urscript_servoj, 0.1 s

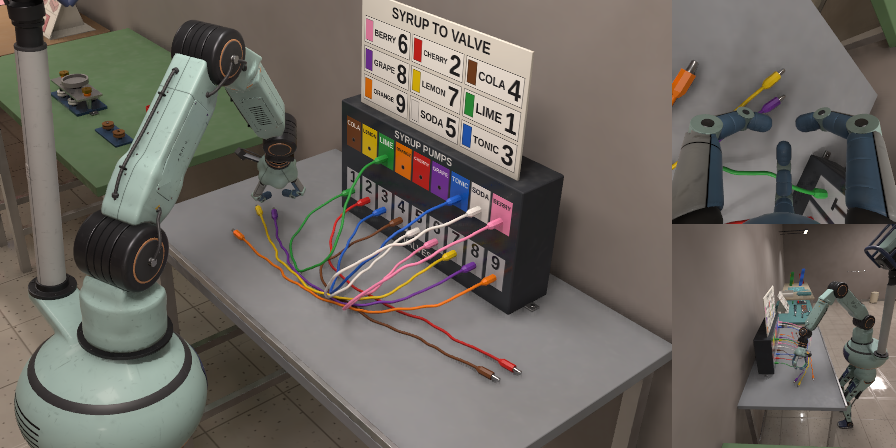R joints -24 35 105 -117 -20 141, 506 320 86, 25 48 -84, 96 0 28, 30, tips 0 -23 133, 20 11 133, -20 11 132. Torso joints 305. Base. Camera -477 -1204 1101, 52 68 -52, 79 -61 0
servoj([-0.4133, 0.6058, 1.8249, -2.0458, -0.3537, 2.4695])
rq_move(201)
set_thumb([0.000, -0.023, 0.133])
set_index([0.020, 0.011, 0.133])
set_middle([-0.020, 0.011, 0.132])
set_torso([0.305])
set_base([0.000, 0.000, 0.0000])

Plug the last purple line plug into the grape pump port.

servoj([-0.4015, 0.6241, 1.8648, -1.8443, -0.3287, 2.2742])
set_index([0.019, 0.011, 0.132])
set_middle([-0.021, 0.012, 0.132])
set_base([0.000, 0.000, -0.0001])
